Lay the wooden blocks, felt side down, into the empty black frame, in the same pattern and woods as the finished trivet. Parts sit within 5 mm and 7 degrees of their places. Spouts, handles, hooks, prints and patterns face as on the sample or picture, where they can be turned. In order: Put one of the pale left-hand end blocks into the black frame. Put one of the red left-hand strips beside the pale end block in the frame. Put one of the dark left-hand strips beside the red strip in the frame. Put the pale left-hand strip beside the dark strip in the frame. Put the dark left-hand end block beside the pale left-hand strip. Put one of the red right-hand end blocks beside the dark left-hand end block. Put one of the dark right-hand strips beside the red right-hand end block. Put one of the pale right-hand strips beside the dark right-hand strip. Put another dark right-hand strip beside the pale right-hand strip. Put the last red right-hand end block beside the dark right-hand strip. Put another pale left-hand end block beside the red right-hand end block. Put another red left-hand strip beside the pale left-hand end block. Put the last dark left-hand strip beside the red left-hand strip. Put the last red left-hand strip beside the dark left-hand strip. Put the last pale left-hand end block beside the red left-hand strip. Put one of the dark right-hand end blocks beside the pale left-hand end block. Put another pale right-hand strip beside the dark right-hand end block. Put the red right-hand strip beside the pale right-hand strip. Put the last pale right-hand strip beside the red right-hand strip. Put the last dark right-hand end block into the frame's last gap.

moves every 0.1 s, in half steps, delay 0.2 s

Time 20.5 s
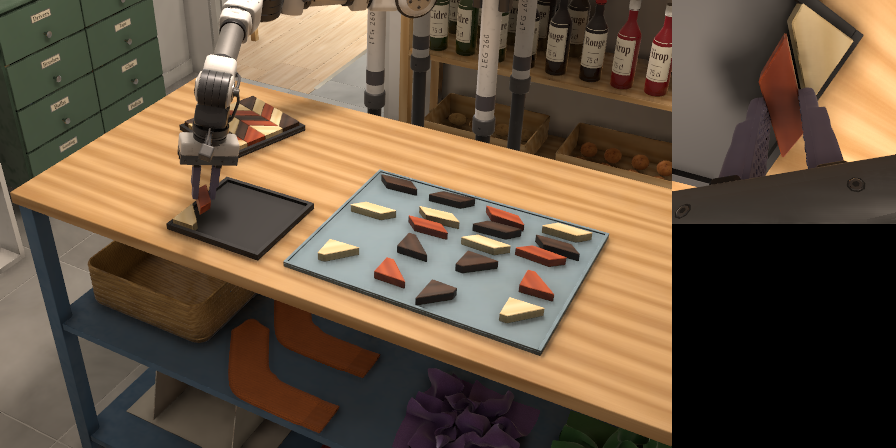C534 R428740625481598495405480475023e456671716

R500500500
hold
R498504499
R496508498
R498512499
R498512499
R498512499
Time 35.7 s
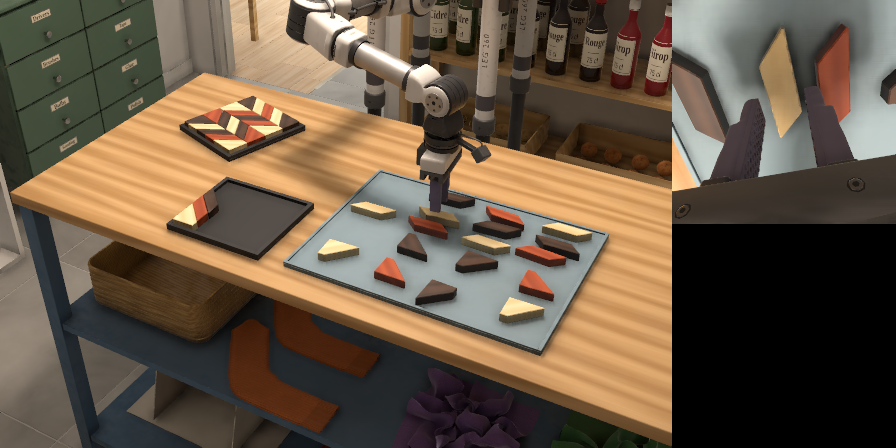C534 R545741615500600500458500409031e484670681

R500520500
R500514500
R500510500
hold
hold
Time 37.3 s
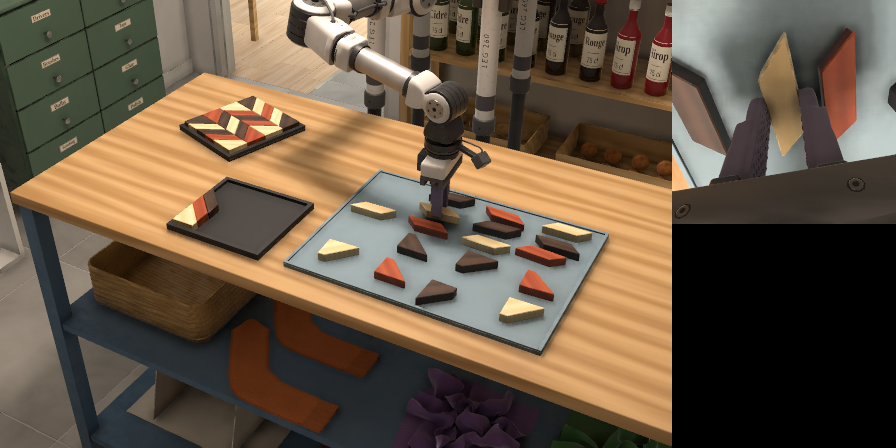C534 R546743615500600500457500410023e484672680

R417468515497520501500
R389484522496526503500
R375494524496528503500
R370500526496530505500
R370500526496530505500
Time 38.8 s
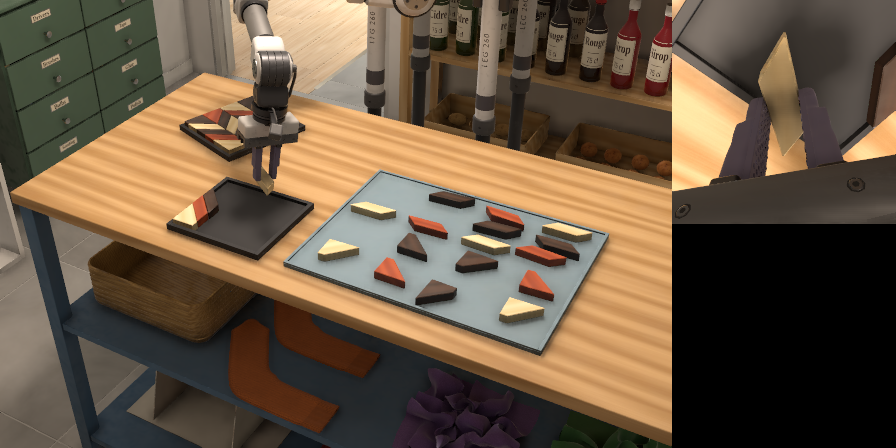C534 R455736635487599494409486461023e454664727

R436518513500514504500
R468514507499506502500
R488508501499502502500
hold
hold
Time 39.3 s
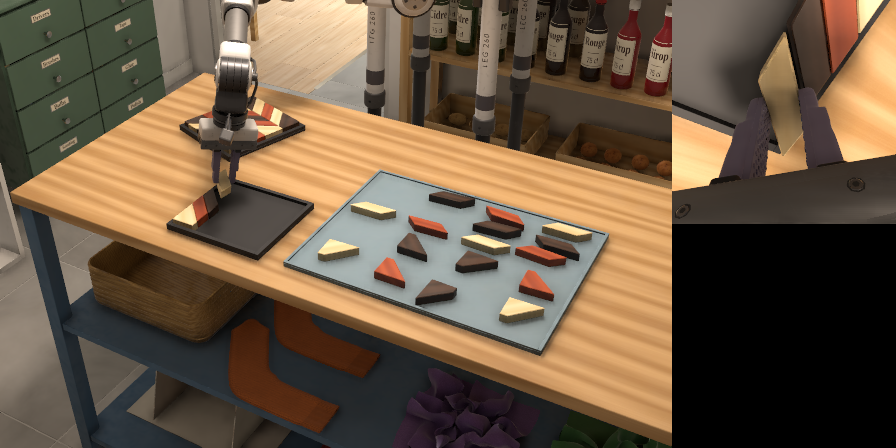C534 R437740640483598496405483475023e452667731

hold
R500500500
R500506500
R499510502
R499510502
R498510499
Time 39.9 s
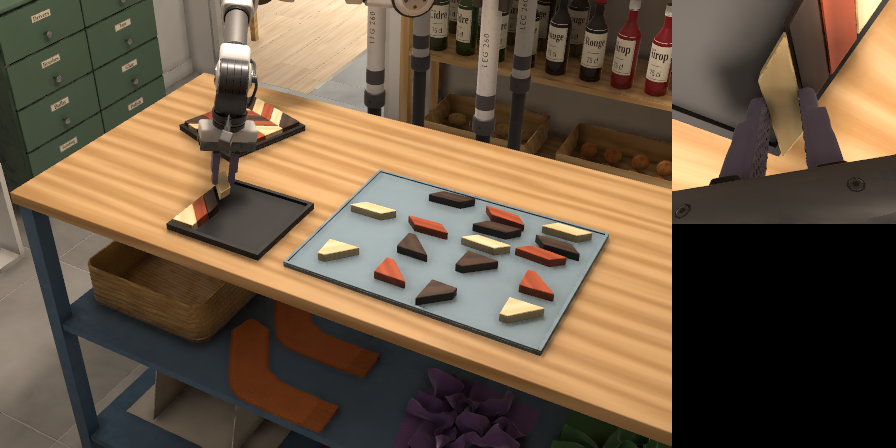C534 R437741640483598496405482475023e452667731

R498510499
R498512499
R498512499
R498510499
R498510499
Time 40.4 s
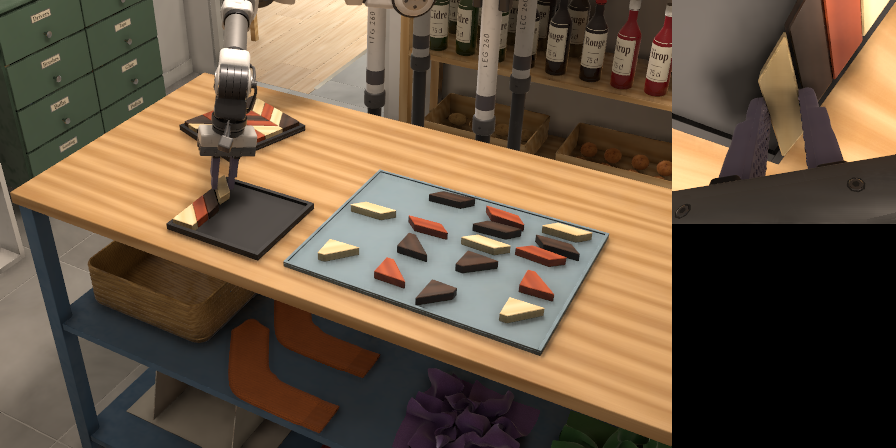C534 R436744640483598496405482475023e452669731

R497510501
R498510499
hold
R500504500
hold
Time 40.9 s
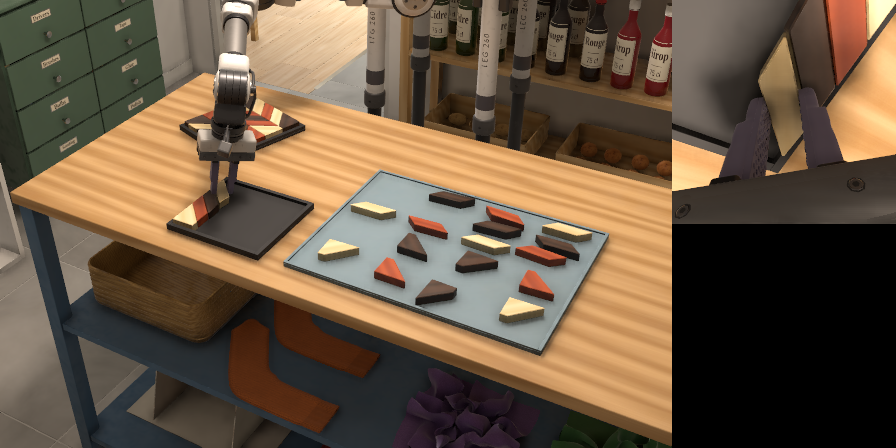C534 R435746640483598496405482475023e452670730

hold
R500500500
hold
hold
hold
R500500500500500500510
R500500500500500500508
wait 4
R500498500
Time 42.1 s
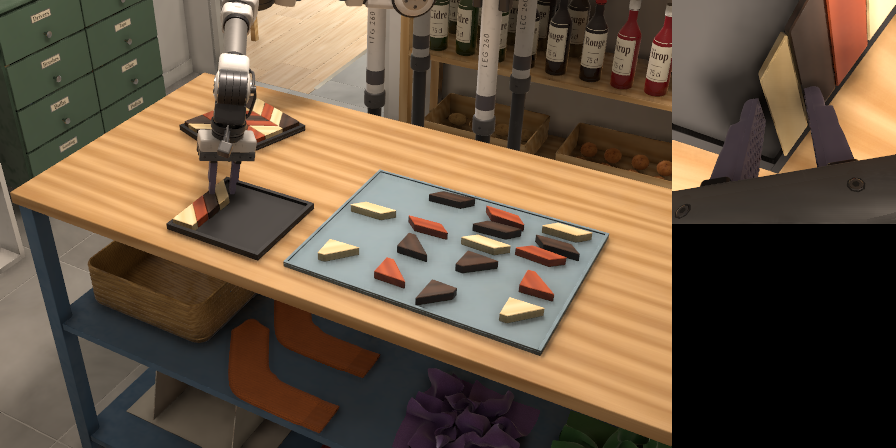C534 R436746640483598496405482475031e452670730

R500488500
R503476499
R509464495
R526460488500496500533
R553464472501490498500
R582476460502486496500
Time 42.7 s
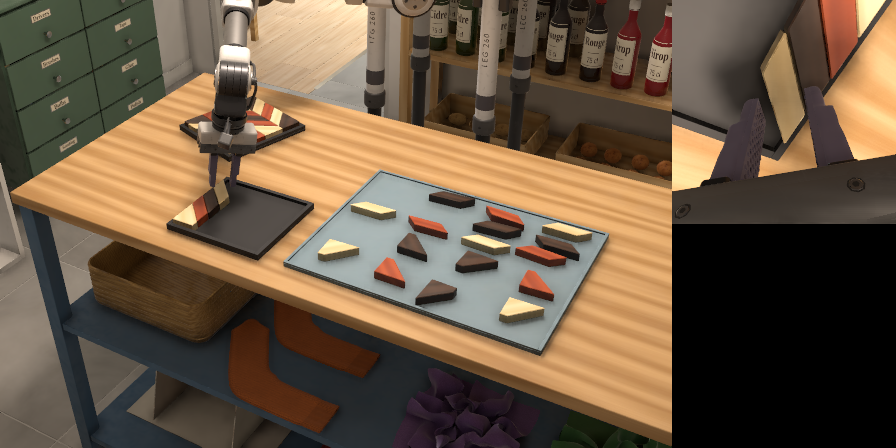C534 R437741639483598496405482475031e452668731

R602490449503484495500
R611498445503482495500
R614500444502480496500
R616500443500480496500
R616500443501480494500
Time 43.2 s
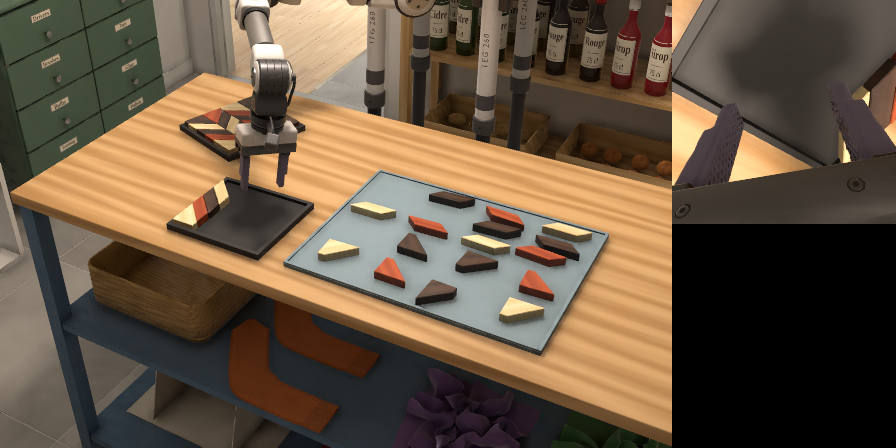C534 R461736626487599495409486461064e456665720

R614500444503480495500
R614500444502480496500
R614500444502480496500
R616500445503480495500
R615500442503480495500
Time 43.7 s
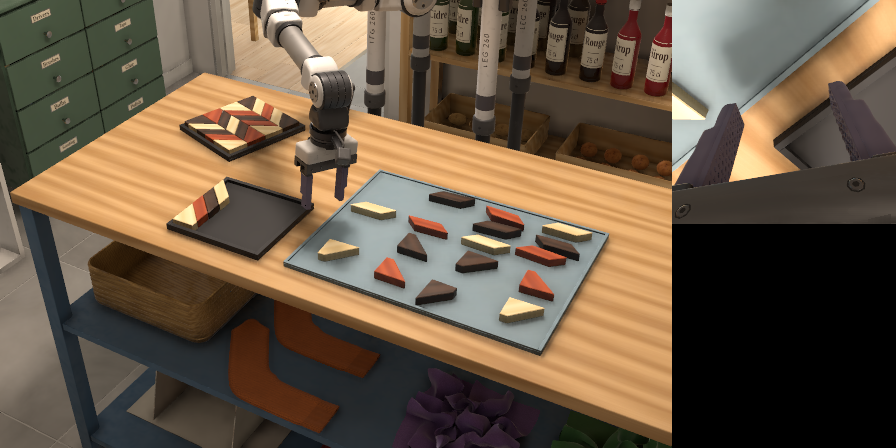C534 R492736610492600494417490445064e466667701

R615500442502480496500
R614500444504480497500
R616500445504480497500
R616502445502480496500
R614506444502480496500
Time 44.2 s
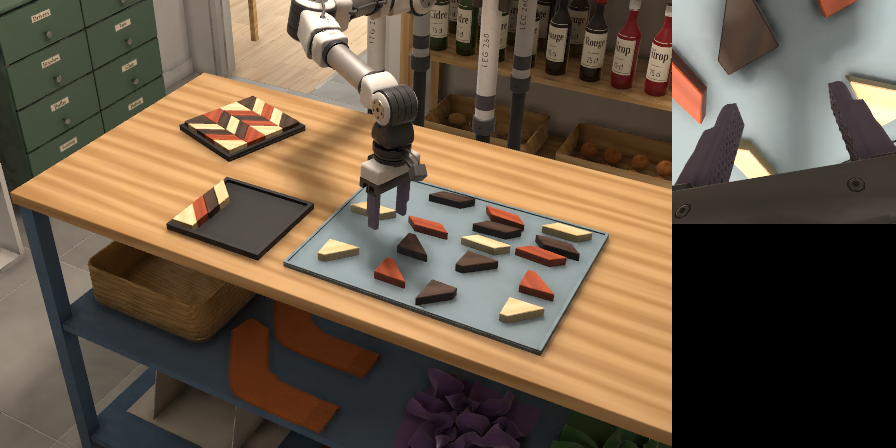C534 R522736595496600497429495430064e484670680

R608510446502482496500
R597516451502484496500
R576518461501486498500
R547514476501492498500
R521510488500496500500
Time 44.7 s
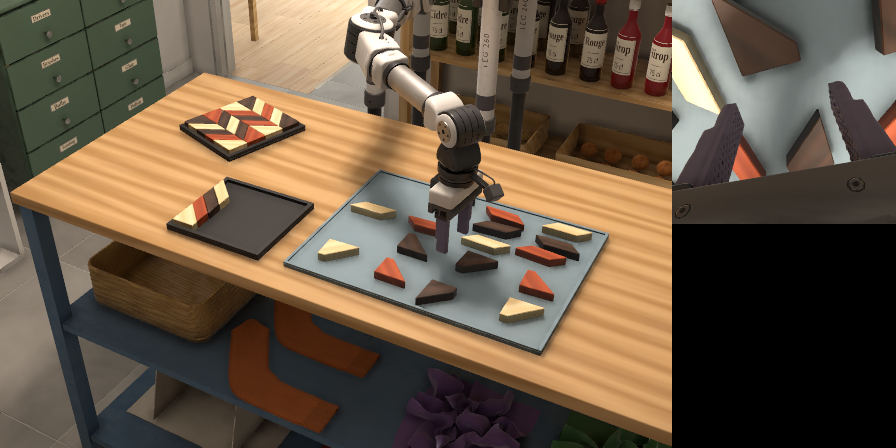C534 R550739581500600500441500419064e513676665

hold
hold
hold
R500510500
R501522503
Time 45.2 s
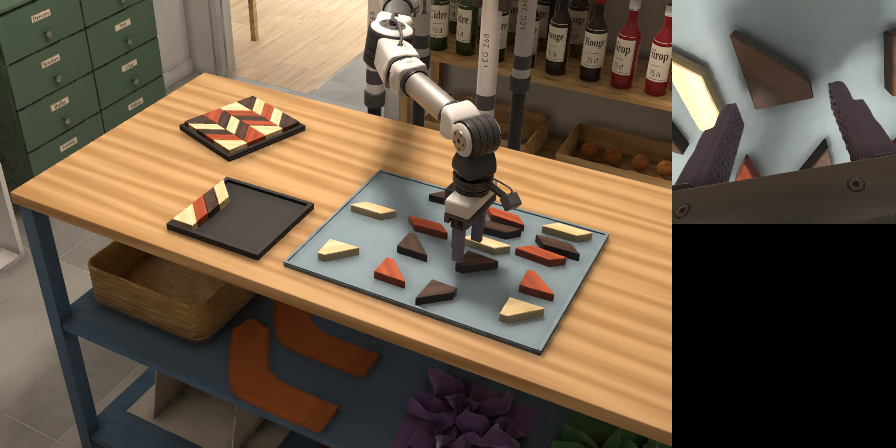C534 R555741578500600500444500417064e522678663

R501528503
R500522500
R500516500
R500510500
hold
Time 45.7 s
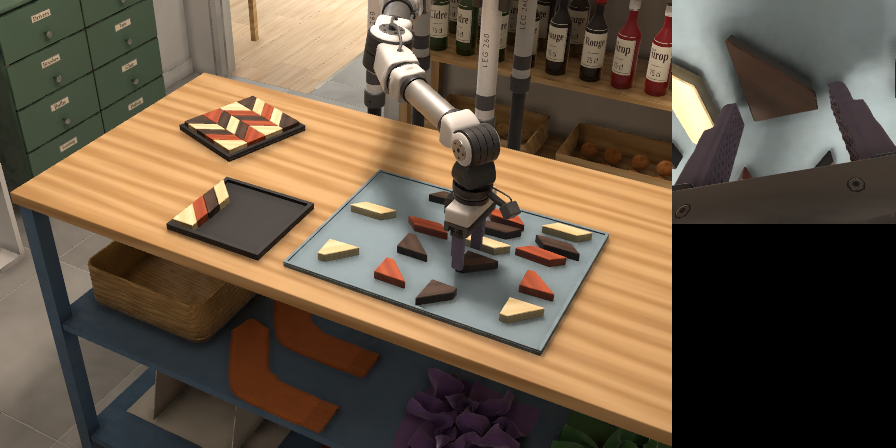C534 R555746578500600500443500418064e522680663

hold
R502500501500500500474
hold
R500500500
hold
hold
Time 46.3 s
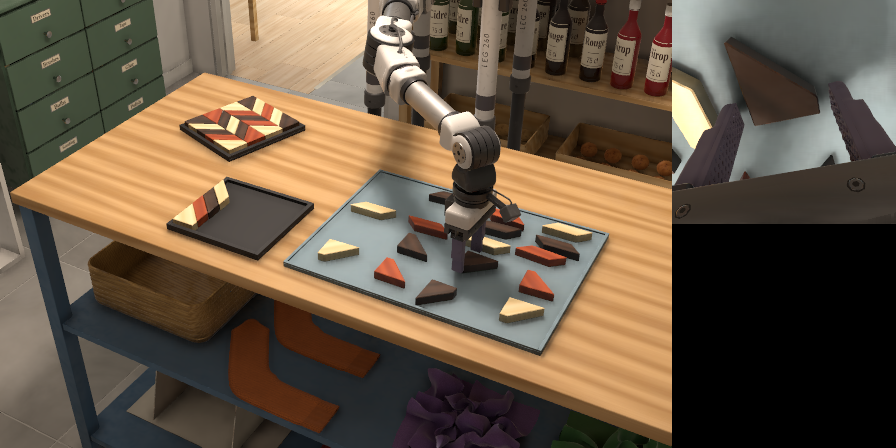C534 R555747579500600500443500418064e522681663

hold
hold
hold
hold
hold
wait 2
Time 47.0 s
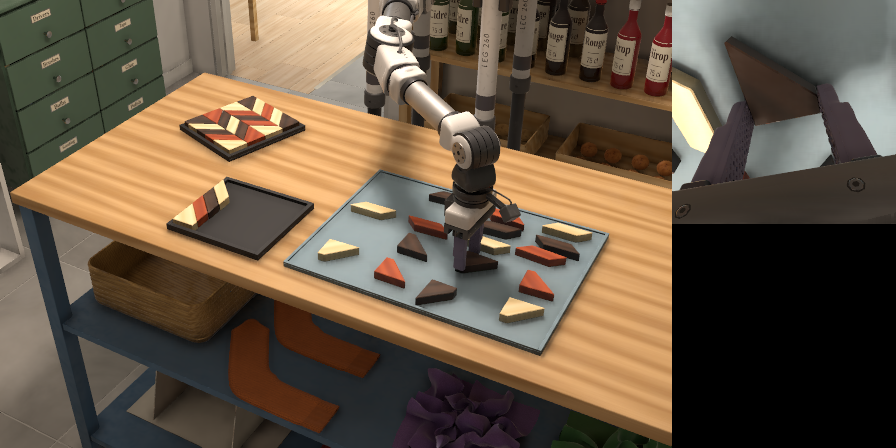C534 R555747579500600500443500418048e522681663

R500488500
R499476502
R493462505500502500500
R481454511500508500500
R455456525500518500500
R430468539500526500500
R408484553500534500500
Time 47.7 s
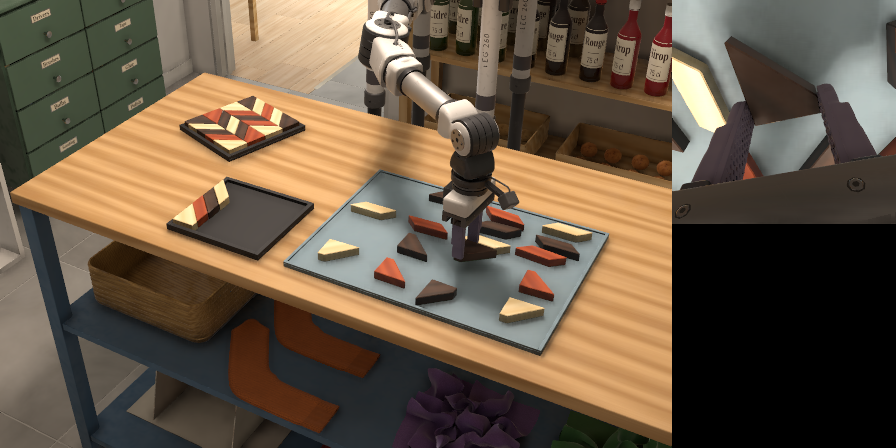C534 R553740580500600499441500419048e519677664

R396496563499538502500
R390500567499542502500
R390500567499542502500
R391500565500542500500
R391500565501542503500
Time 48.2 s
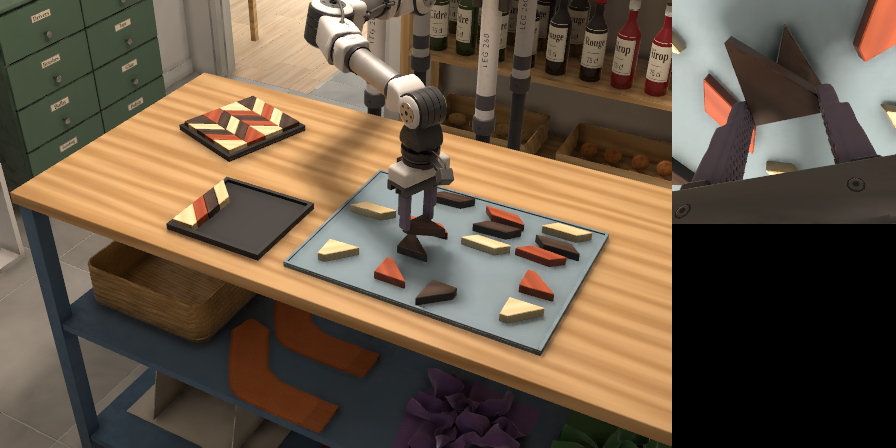C534 R530735594499600498419498441048e490670676

R391502565501542503500
R393500566501540503500
R390500567501540503500
R390500567501542503500
R391500565501542503500
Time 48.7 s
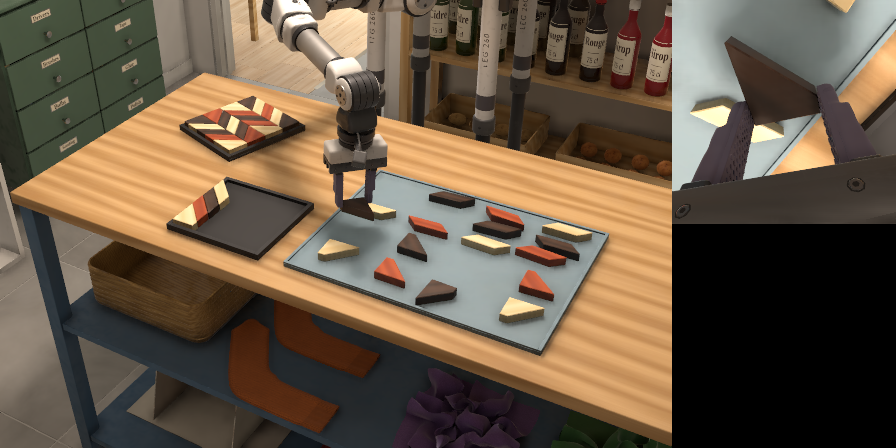C534 R501735612496600499403496476048e469666696

R393500566501540503500
R393500566501540503500
R391502565501542503500
R391504565501542503500
R393508564501540503500
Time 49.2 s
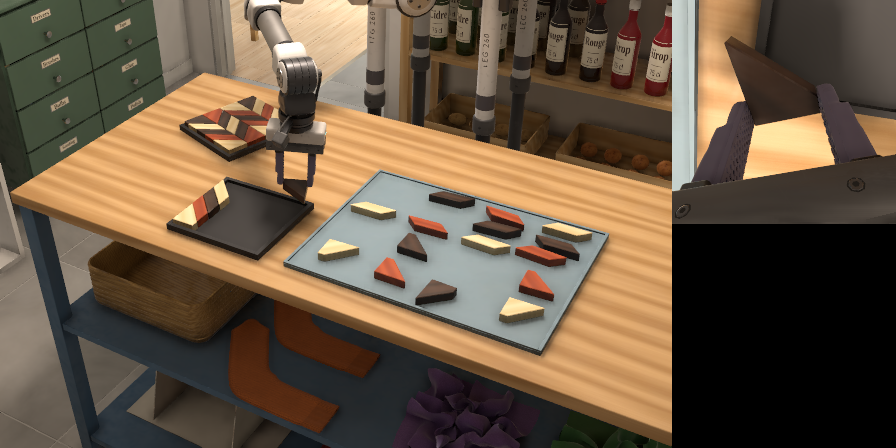C534 R472735631494600501401494514048e457663718

R405514558501536503500
R419518548502530501500
R448516530502520501500e491514527
R472512516502510501500
R493508505
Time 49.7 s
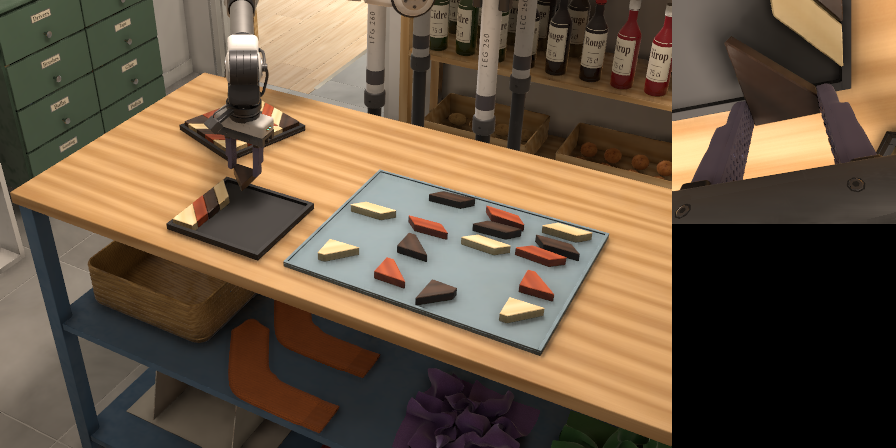C534 R446738647493600504412492547048e452663734

R499502502
R500500500499500502500
hold
hold
hold
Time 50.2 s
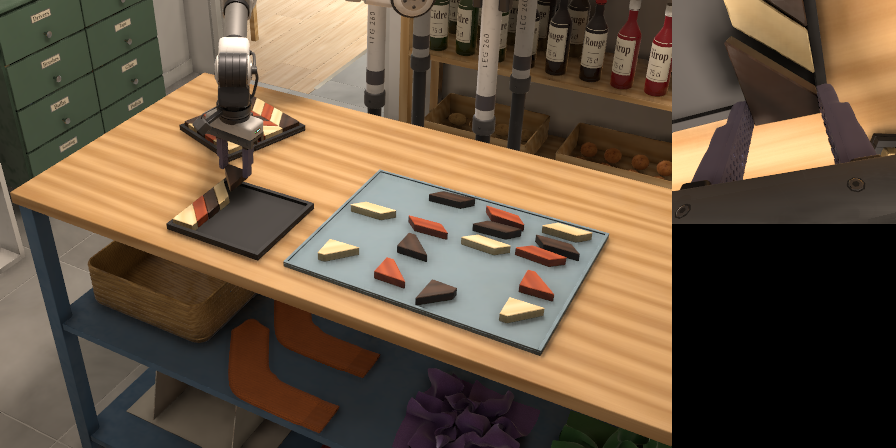C534 R442740649493600505414491551048e451664735

R500504500
R498510499
R498512499
R498510499
R496510498
R496510498
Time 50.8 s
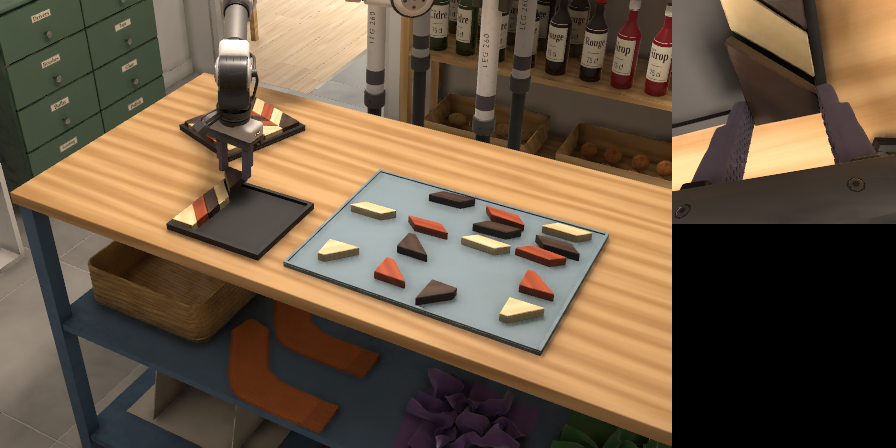C534 R442742649493600505414491551048e451665735

R498510499
R498510499
R498512499
R497512501
R499510502
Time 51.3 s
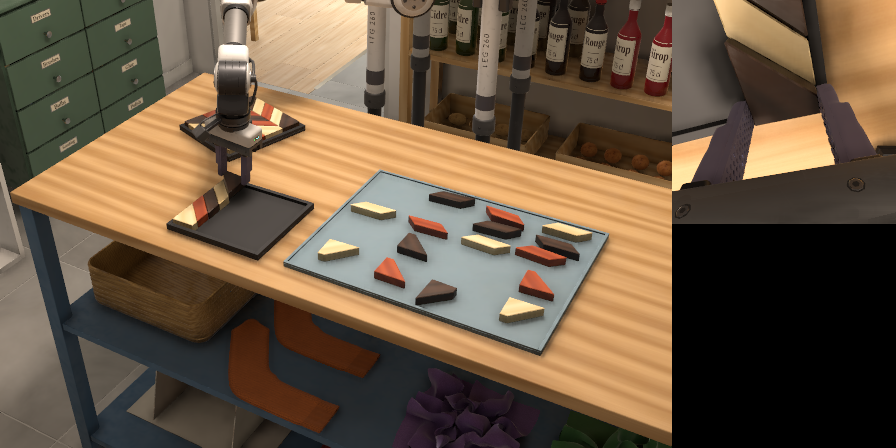C534 R441744649492600505414491551048e451667734

R499506502
R500504500
hold
hold
R500502500501500498510
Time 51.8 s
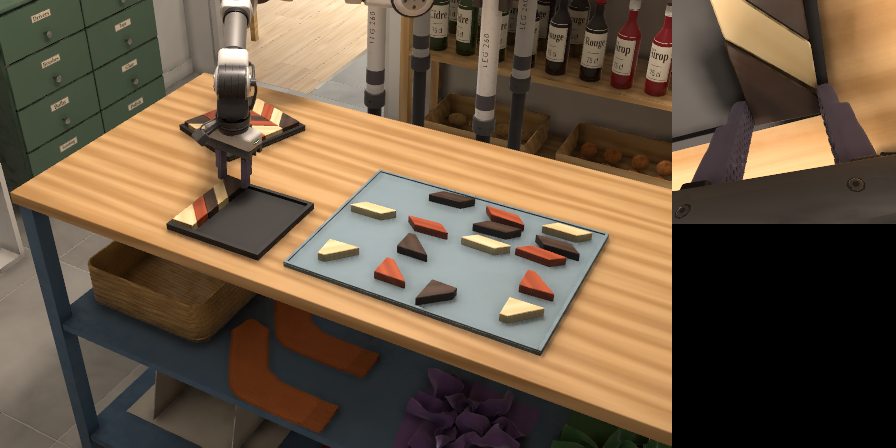C534 R441746649492600504414491551048e451668735

R500502500501500498508
hold
hold
hold
hold
R500492500
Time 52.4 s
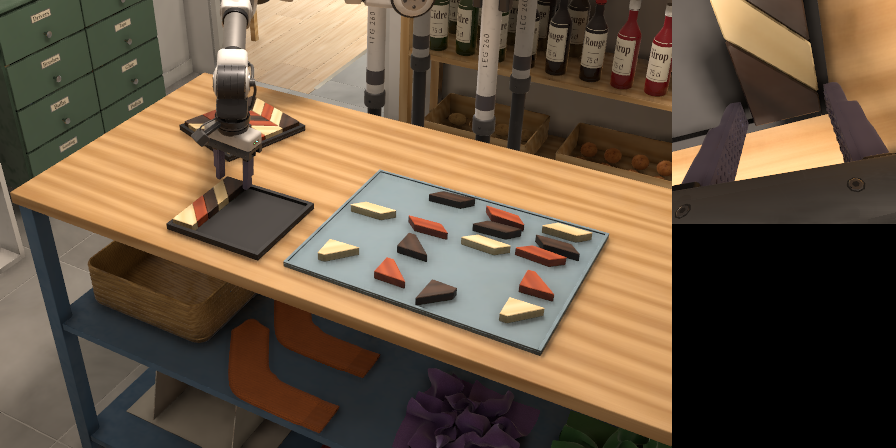C534 R441747649493600504414492551058e451668735

R500482500
R502466496500498500500
R508452493500496500500
R522452477500486500507
R543460457498472499500
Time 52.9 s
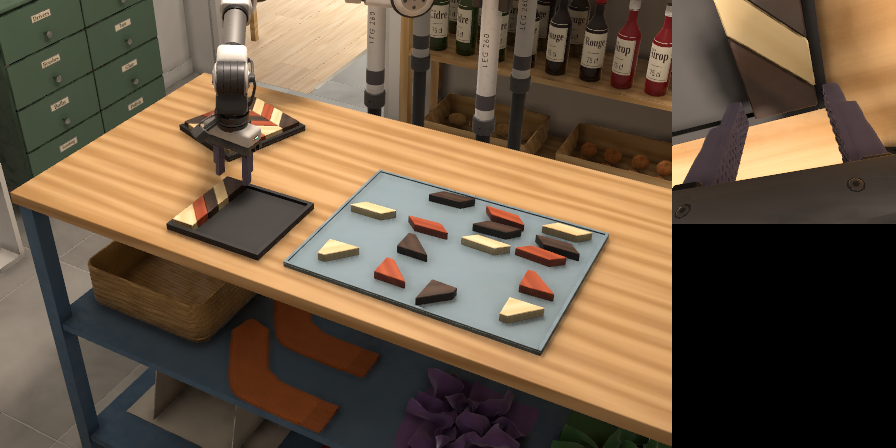C534 R441743649493600505414492550056e451666735

R563474435499460497500
R575490423499452497500
R583498416499446497500
R584500414499446497500
R586500415499446497500
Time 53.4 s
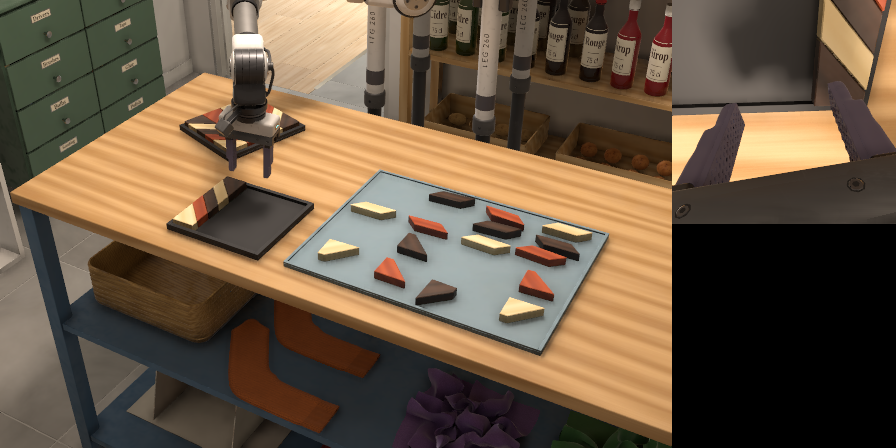C534 R453734636494600502403493524063e455663724

R585500417499446497500
R583500416500446496500
R583500416500446496500
R586500415501446498500
R586500415501446498500
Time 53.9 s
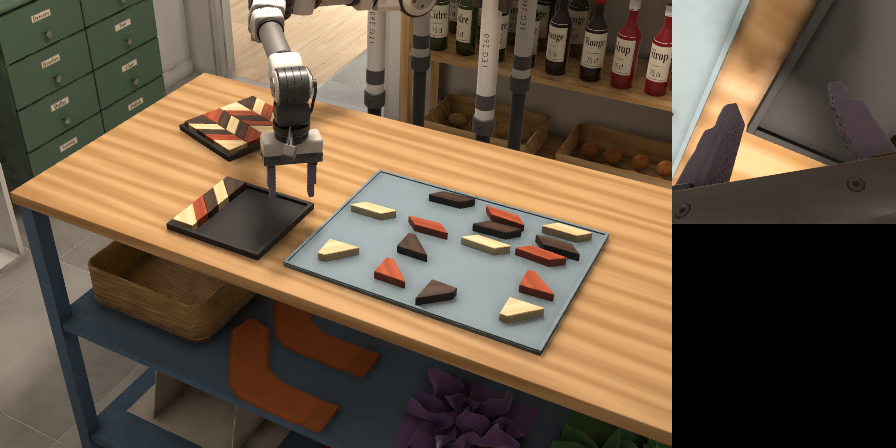C534 R476734612496600499403496474063e464668702

R586502415501446498500
R583506416499446497500
R578512422501450498500
R569518431501456498500
R552518447501466498500
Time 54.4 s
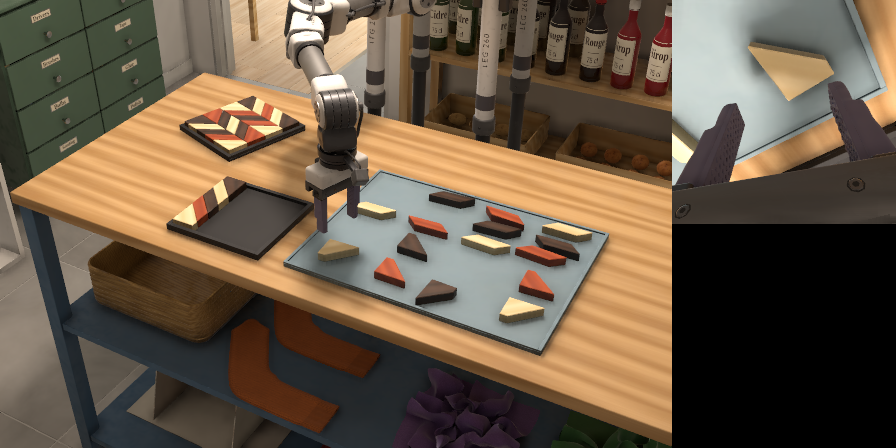C534 R498735589500600499428499431063e485673679

R528514469500480500500
R511508487
R502504496
hold
R498500499
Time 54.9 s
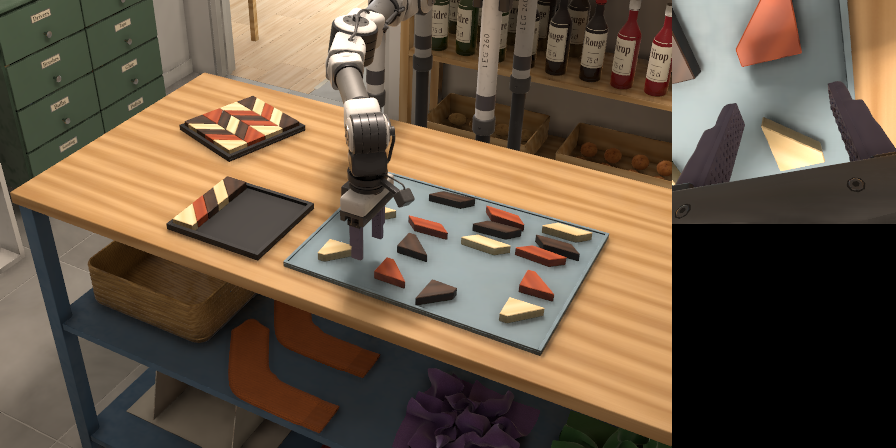C534 R510738578501600500448501415063e505678668

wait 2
B499503500
B498510500
B497518500
R503500499500498500500 B496522500
B496518500
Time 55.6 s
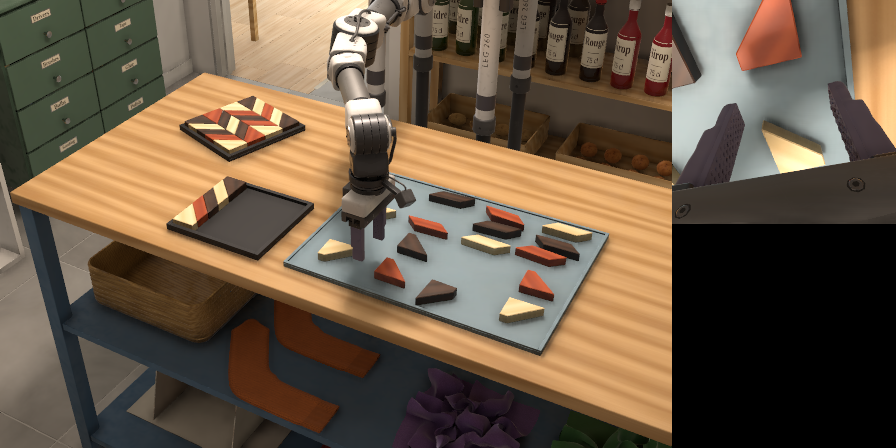C534 R511738577501600500448500415063e506678667

B498509500
hold
hold
hold
hold
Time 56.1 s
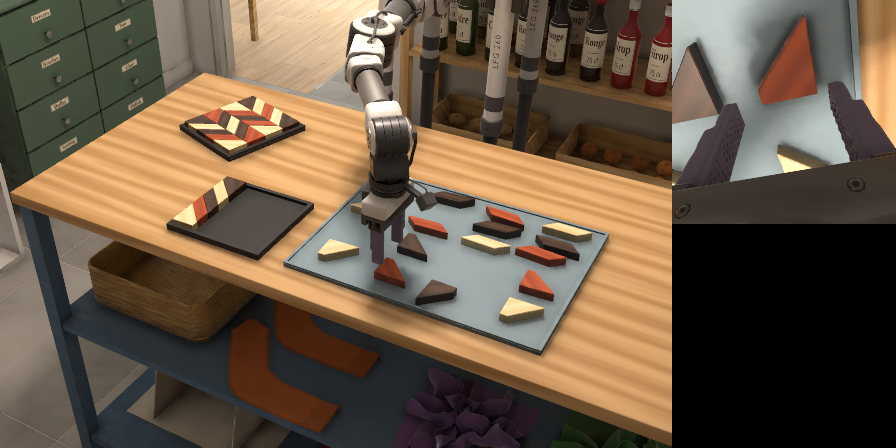C534 R518738575501600500448500414063e513678665

hold
hold
R500510500
R501522498
R499528497
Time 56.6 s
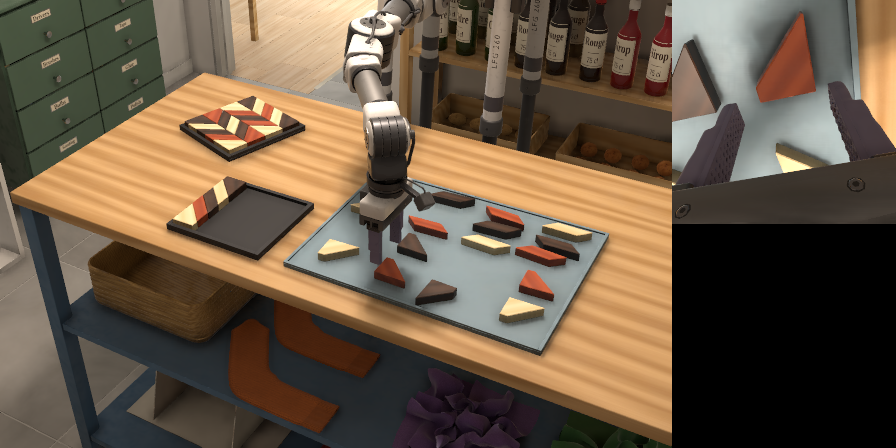C534 R518739575501600500448500414063e513678665

R499526497
R500524500
R500520500
R500514500
R501510498
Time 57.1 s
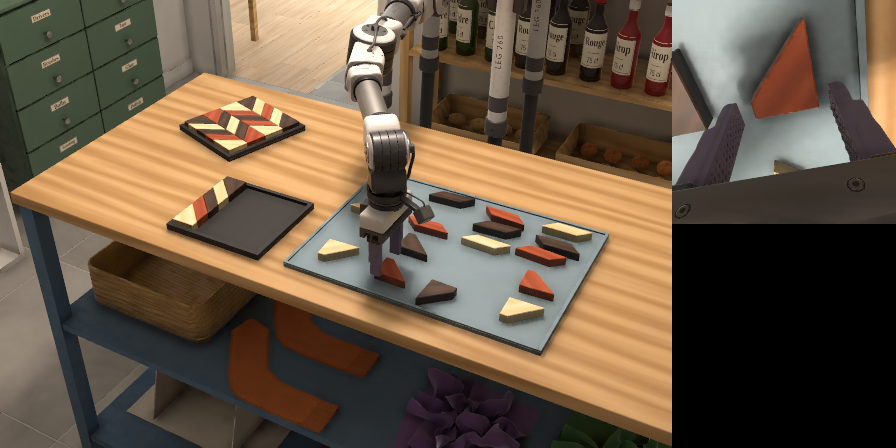C534 R518745574501600500448500414063e514681665

hold
hold
hold
R500500500500500500475
hold
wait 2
